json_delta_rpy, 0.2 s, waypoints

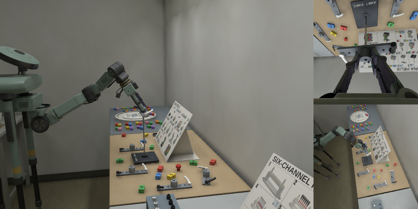R 844 -267 1159, 53 -3 -84, 6 100 0, 31. Base. Camera 741 -1769 1478, 12 97 -20, 99 -13 -2

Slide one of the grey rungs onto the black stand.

{"arm": {"position": {"x": 0.2, "y": 1.0, "z": -7.0}, "rotation": {"roll": 0.0, "pitch": 0.0, "yaw": -0.2}, "grip": 0.01}}
